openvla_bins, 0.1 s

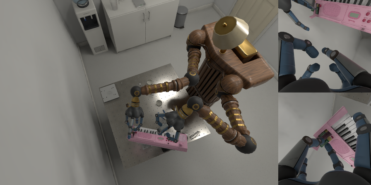R -41 266 1165, -8 96 27, 97 13 -19, 8, tips 0 -14 178, 116 0 177, 0 14 178, -115 0 176. L 128 249 979, -62 67 41, 57 1 82, 14, tips 0 0 179, 35 0 132, 0 -34 133, -34 0 132. Camera 1773, -3 -43 -90

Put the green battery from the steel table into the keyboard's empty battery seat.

126 133 127 141 129 127 0 128 128 128 128 128 128 128 128 128 128 128 128 128 128 128 128 128 128 19 128 128 128 128 128 128 128 128 128 128 128 128
